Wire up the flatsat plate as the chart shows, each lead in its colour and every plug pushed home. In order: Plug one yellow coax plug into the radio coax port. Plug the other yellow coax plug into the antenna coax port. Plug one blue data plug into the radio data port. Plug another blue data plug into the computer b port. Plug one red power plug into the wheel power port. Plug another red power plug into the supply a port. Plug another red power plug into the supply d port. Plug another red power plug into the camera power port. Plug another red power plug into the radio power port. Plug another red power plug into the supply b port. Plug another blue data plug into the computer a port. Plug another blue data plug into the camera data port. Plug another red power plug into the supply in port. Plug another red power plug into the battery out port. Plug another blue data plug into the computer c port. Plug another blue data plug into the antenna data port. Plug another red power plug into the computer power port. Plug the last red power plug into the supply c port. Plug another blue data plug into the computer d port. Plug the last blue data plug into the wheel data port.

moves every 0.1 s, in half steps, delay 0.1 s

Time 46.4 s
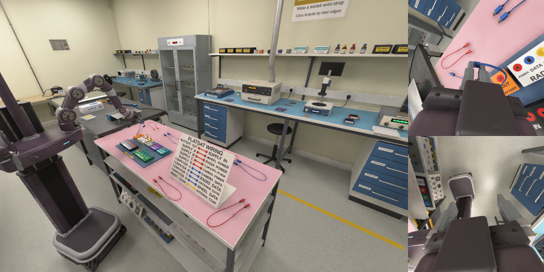C528 R277622394500600499465499406094e235522429 L350656619546573550506553416014e303551569

L525510426461442473500
L524514427461442473500
L521522431465446475500
L520530439470452479500
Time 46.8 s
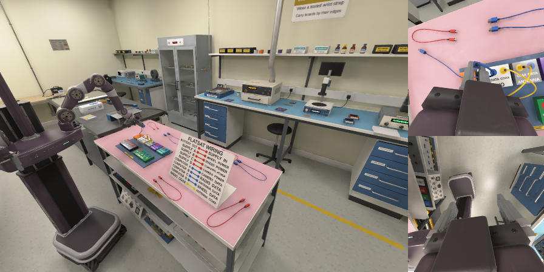C528 R277622394500600499465499406094e235522429 L355659603541578546552522417014e310550560

L514542455477466484500
L507548474486480490500
L501544487
L498536497499498498500
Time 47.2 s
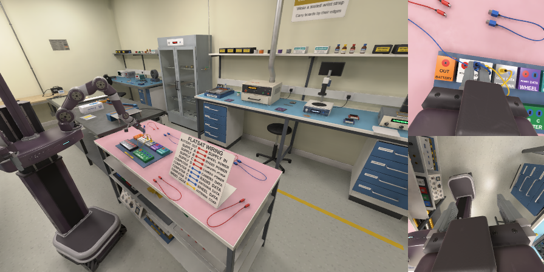C528 R277622394500600499465499406094e235522429 L359667593539581543573501432014e316556556

L497520499
L497508499500500500500
hold
hold
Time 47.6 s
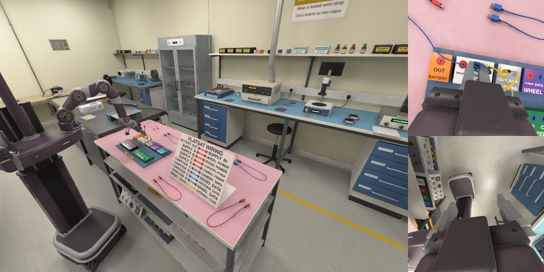C528 R277622394500600499465499406094e235522429 L359673593539582543574500433014e318560557

hold
hold
L498508497
L498518494
L499518496
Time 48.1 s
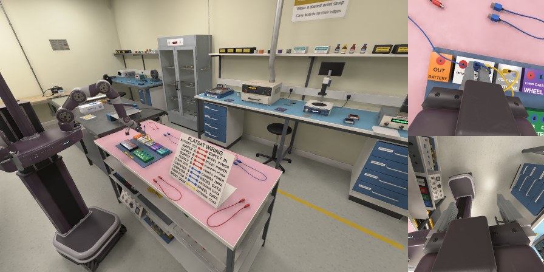C528 R277622394500600499465499406094e235522429 L359674592539582543574500433014e319561557

L499514498
L497512499
L497508499
L499508498
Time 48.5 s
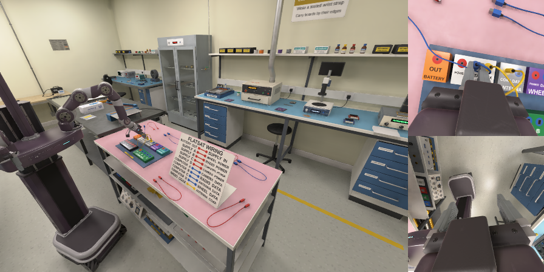C528 R277622394500600499465499406094e235522429 L359678592539582543574500433014e320564558

L499510498
hold
hold
hold
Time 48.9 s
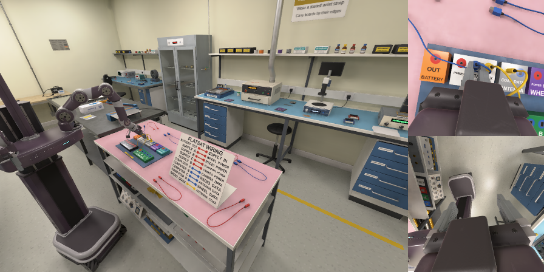C528 R277622394500600499465500406094e235522429 L359679592539581543574500433014e321566558

hold
L497508499
L497516499
L497518499
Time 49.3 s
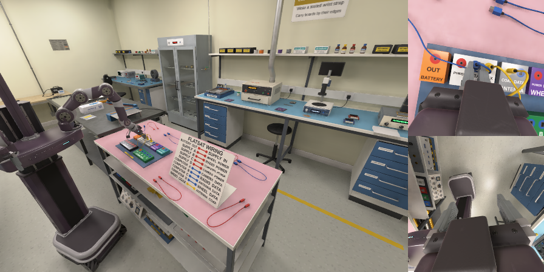C528 R277622394500600499465499406094e235522429 L359680592539581543574500433014e321567558

L497520499
hold
hold
hold
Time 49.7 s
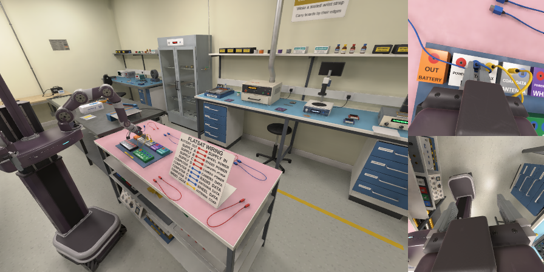C528 R277622394500600500465500406094e235522429 L359681592540581544574500433014e322568558

L497508499
L497502499497500502514
L497502499497500502512
hold
hold
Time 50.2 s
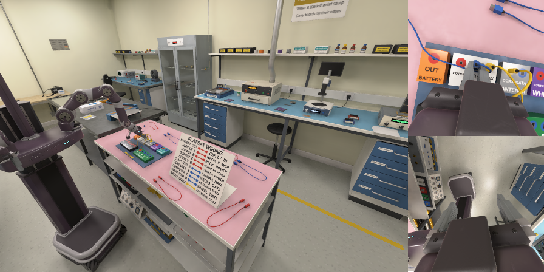C528 R277622394500600499465499406094e235522429 L359681592539581543574499433014e321568559

hold
hold
L499498498
L494490494
L489478491
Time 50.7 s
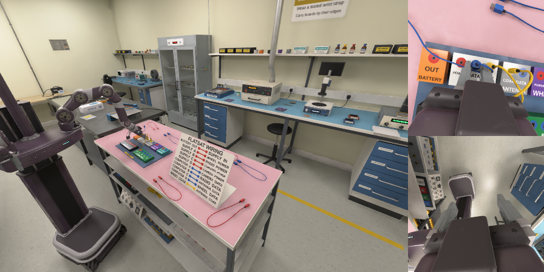C528 R277622394500600499465499406094e235522429 L359682592539582542574499433026e321568559

L483462482
L476452475
L473446470
L470442469
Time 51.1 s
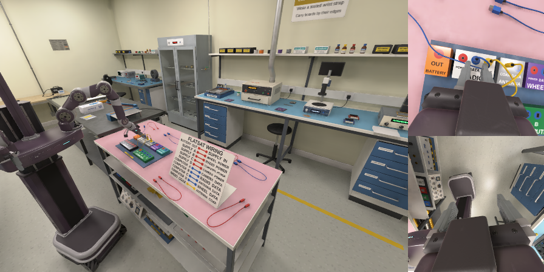C528 R277622394500600499465499406094e235522429 L356675588539582542574500433026e319561556

L471442471
L475448473
L481462479
L487474487
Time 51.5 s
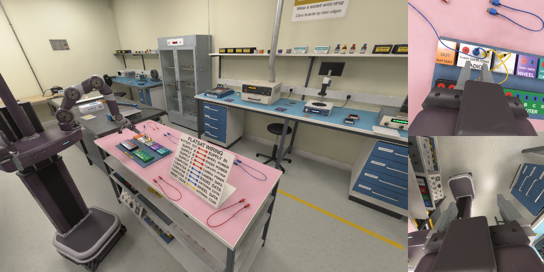C528 R277622394500600499465499406094e235522429 L350663582539582542574499433026e313549550

L494486494
hold
L497500499
hold
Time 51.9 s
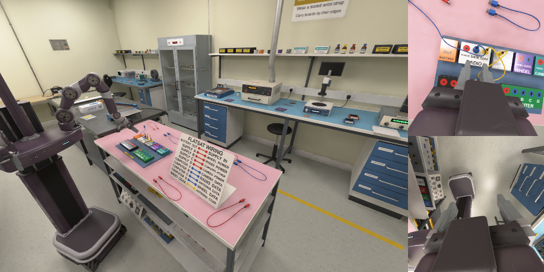C528 R277622394500600499465499406094e235522429 L349660580539582542574499433026e311546548

L497498499 B500501500
B504509500
B510522500
B514532500
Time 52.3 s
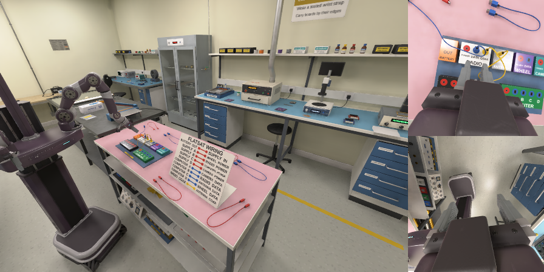C528 R277622394500600500465500406094e236522430 L349660581539582543574500433026e312546550

B515534500
L506506506501500502500 B512527500
hold
hold
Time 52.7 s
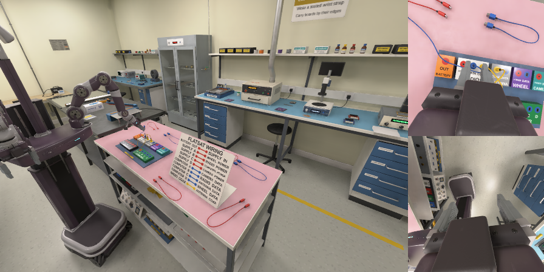C528 R289622406500600499465499406094e246522440 L361661593538582542574500433026e322546559

L484484487
hold
hold
hold
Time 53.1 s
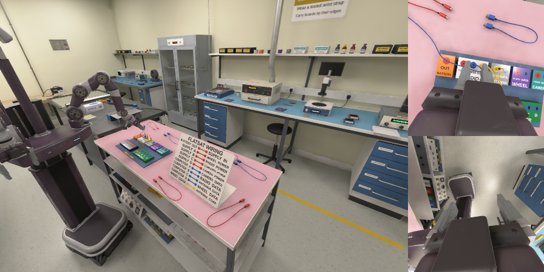C528 R287623404500600500464500407094e246522440 L359659590539581543574500433026e322546559

hold
hold
hold
L493494504499490496526
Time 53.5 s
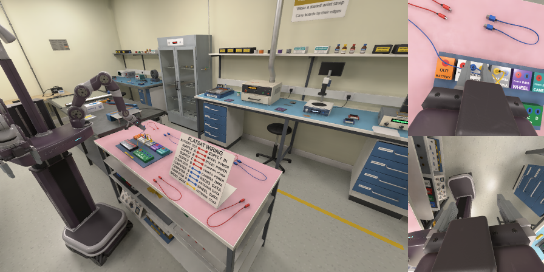C528 R289622406500600499465499406094e246522441 L360661592539582543574500433026e322546560

L493492519496476491500
L488490537492456481500
L484486549489440472500
L480484556490430466500
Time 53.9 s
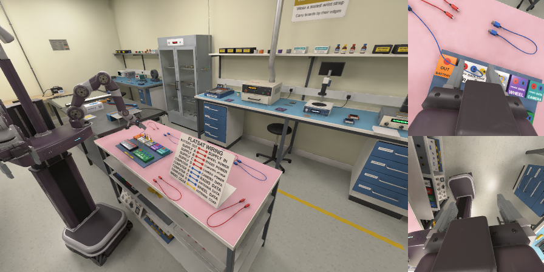C528 R288622405500600499465500406094e246522441 L359659596537580547584493447052e321546561

L478484558490424463500
L476486559492424462500
L477490560492424459500
L477494560494424458500
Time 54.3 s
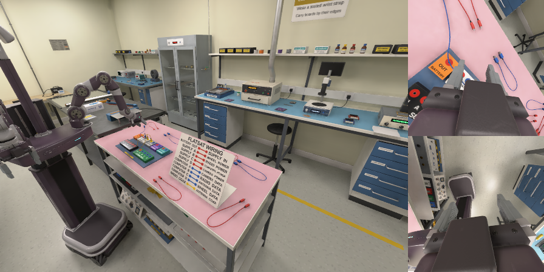C528 R288622405500600499465500406094e246522441 L355656608529576558594465498052e320547564

L477496560496426457500
L475498560499426458500
L475496560502426456500
L476496559502428453500
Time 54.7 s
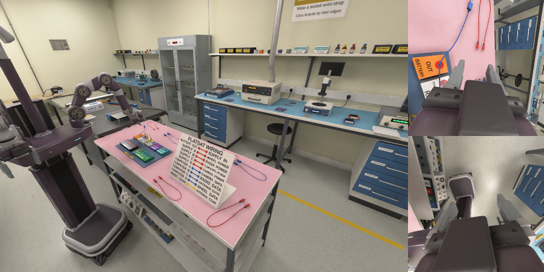C528 R288622405500600499465499406094e246522441 L350656622517571568566440546052e320550568

L476496559504430452500
L476496559507430450500
L476496559509430448500
L475496557511430447500
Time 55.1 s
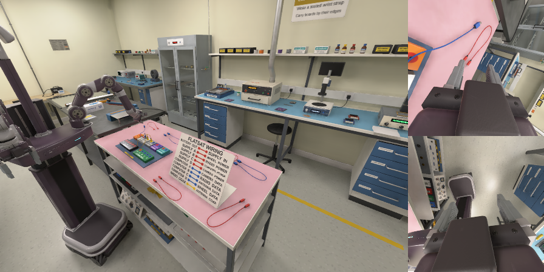C528 R288622405500600499465500406094e246522441 L346655635504566575510425566052e320555573

L475496557512432446500
L477500556515432447500
L478506553517432446500
L479518545518434447500
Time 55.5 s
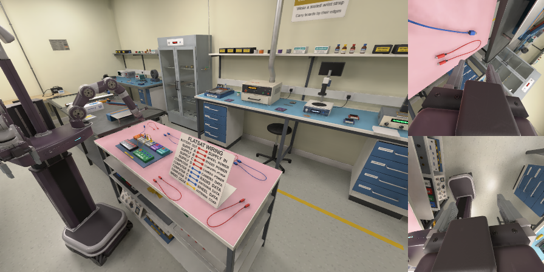C528 R288622405500600499465500406094e246522441 L341655647490561578449429549052e320560579

L480528539516438448500
L481538537519438449500
L483542535521438448500
L483544533522438447500
